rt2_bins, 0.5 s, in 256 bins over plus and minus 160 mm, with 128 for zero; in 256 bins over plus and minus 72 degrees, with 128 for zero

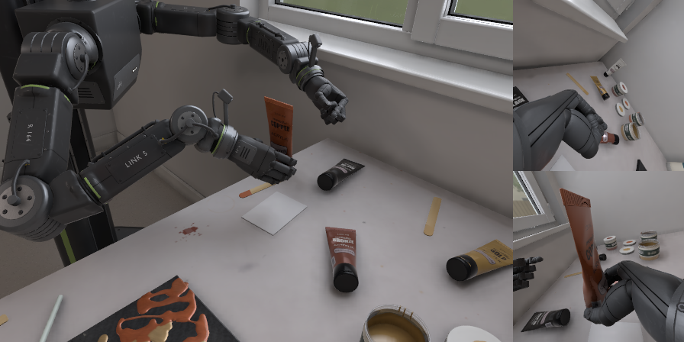R 524 -287 144, 60 59 -54, 69 -72 -3, 34, tips 12 16 104, 18 61 105, 3 63 105, -11 61 102, -23 59 91. L 625 -219 212, -10 -98 -18, -89 0 46, 0, tips 18 -37 68, 15 -38 104, 5 -36 63, -9 -34 55, -19 -33 50. Camera 496 -939 536, -3 84 -54, 100 4 1

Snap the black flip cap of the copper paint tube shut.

0 125 134 77 117 133 135 195 128 128 128 128 128 128 128 128 128 128 128 128 128 128 128 131 131 131 128 128 128 255 128 128 128 128 128 128 128 128 128 128 128 128 128 128 128
